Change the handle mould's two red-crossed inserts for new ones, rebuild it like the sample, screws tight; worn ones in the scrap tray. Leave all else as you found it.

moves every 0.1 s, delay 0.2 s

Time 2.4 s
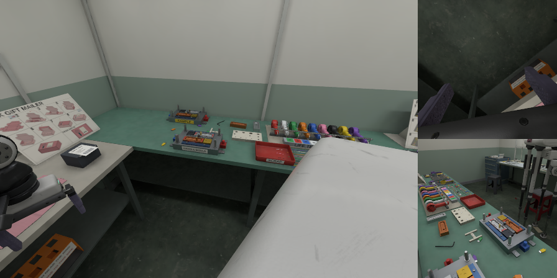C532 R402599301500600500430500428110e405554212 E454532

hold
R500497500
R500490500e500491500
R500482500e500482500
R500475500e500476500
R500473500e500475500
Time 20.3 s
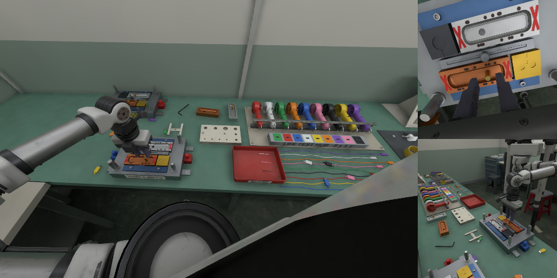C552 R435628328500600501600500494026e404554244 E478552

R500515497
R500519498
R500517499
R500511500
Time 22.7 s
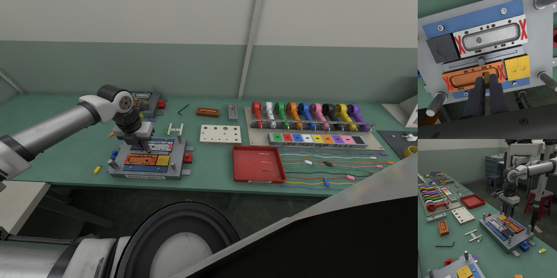C552 R442622337500600500600500493008e405551255 E478552

R539500555500502500500
R539500555501502500500
R539500555501502500500
R539500555501502500500
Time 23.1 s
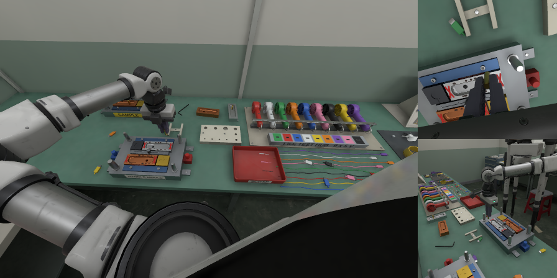C552 R457622359500600499600500491008e412552282 E478552

R538500555501502500500
R538501555501502500500
R538501555501502500500
R538501554500502500500
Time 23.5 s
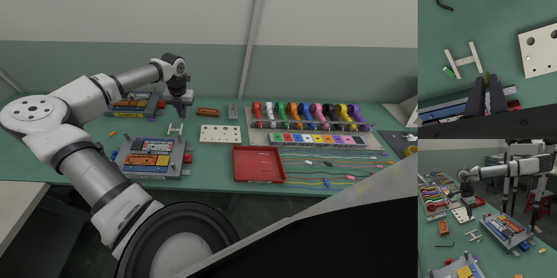C552 R475622384500600499599500487008e425554305 E478552

R537503553500502500500
R534507550501502500500
R526517538
R517525526501501500500
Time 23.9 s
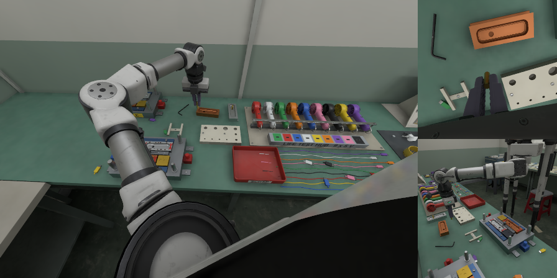C552 R489624404500600499599500485008e445559323 E478552

R508528514501501500500
R503525507
R500516502
hold
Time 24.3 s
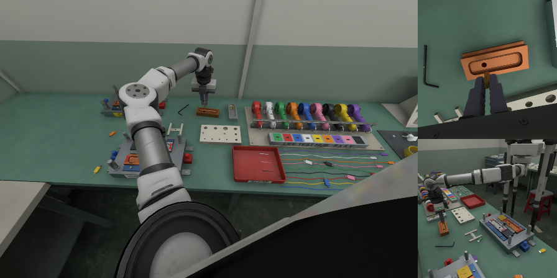C552 R493633409500600500599500484008e453566328 E478552

hold
hold
R497503501500501500500
R495506502
R496509502500501500500
